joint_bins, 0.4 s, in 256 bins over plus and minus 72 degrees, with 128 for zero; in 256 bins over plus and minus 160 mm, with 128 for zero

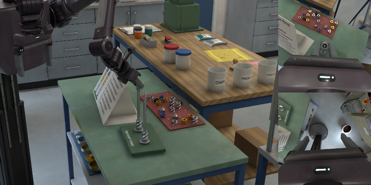R joints -19 142 48 117 -77 49 154, 396 -200 468, 0 0 -100, 0 -100 0, 110. L joints 124 13 -147 112 -76 3 69, 458 302 252, 16 65 -74, 97 -23 0, 26. Torso joints 827. Base. Camera 1398 -1026 924, -53 75 -40, 82 58 0

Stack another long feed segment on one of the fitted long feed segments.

128 128 128 128 128 128 128 255 106 128 128 116 128 115 131 38 128 128 128 128
